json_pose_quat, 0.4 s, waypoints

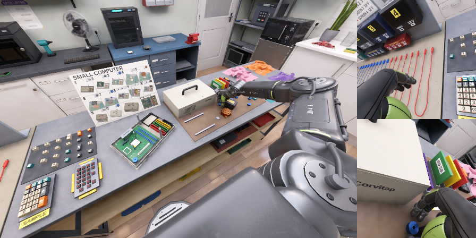R 514 -596 24, 0 0 -100, 89 -45 0, 30, tips 15 25 125, 24 70 125, 6 70 125, -10 40 66, -21 39 60. L 349 469 220, 0 0 -100, -82 -57 1, 96, tips 15 12 123, 21 -106 124, 4 -106 125, -13 -107 122, -28 -104 102. Base. Head -28 48. Camera 91 -38 571, 59 -32 -74, -47 -88 0
{"right": {"position": [0.514, -0.596, 0.024], "rotation": [0.001, -0.851, -0.525, 0.000], "gripper": 0.030, "thumb": [0.015, 0.025, 0.125], "index": [0.024, 0.070, 0.125], "middle": [0.006, 0.070, 0.125], "ring": [-0.010, 0.040, 0.066], "little": [-0.021, 0.039, 0.060]}, "left": {"position": [0.349, 0.469, 0.220], "rotation": [0.002, 0.885, -0.465, -0.001], "gripper": 0.096, "thumb": [0.015, 0.012, 0.123], "index": [0.021, -0.106, 0.124], "middle": [0.004, -0.106, 0.125], "ring": [-0.013, -0.107, 0.122], "little": [-0.028, -0.104, 0.102]}, "base": [0.000, 0.000, 0.000], "head": [-0.490, 0.837]}

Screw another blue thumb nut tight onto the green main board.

{"right": {"position": [0.514, -0.596, 0.025], "gripper": 0.016, "thumb": [0.015, 0.032, 0.125], "index": [0.024, 0.064, 0.126], "middle": [0.006, 0.062, 0.125], "little": [-0.021, 0.039, 0.059]}}
